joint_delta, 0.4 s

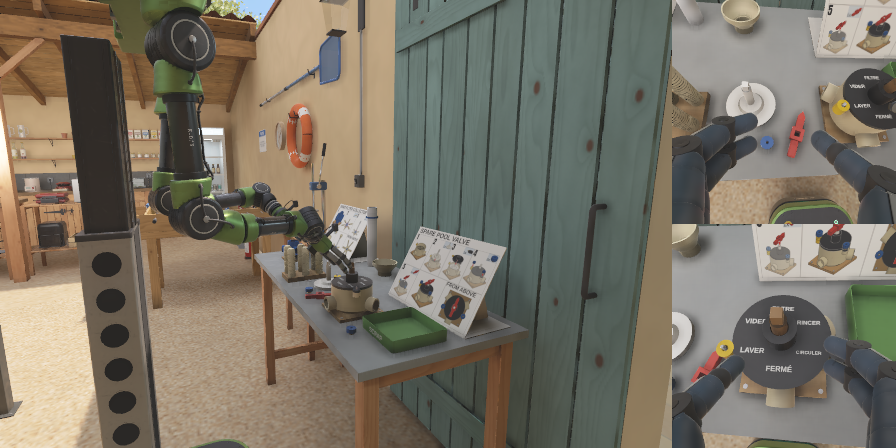R joints -19 -5 92 43 -49 69, 546 -17 979, 65 8 -76, 13 -99 1, 71, tips 0 -45 146, 12 44 147, -12 43 146. L joints 17 -15 111 55 -82 50, 488 213 1036, 65 -10 -75, -11 -99 3, 48, tips 0 33 145, 12 -32 147, -12 -32 147. Torso joints 836. Base. Camera 50 -1155 1329, 39 91 -17, 92 -39 -1

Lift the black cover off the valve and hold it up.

R496501493512511484501t500500500i500500500m500500500 L520496498519465419501i500499500m500499500
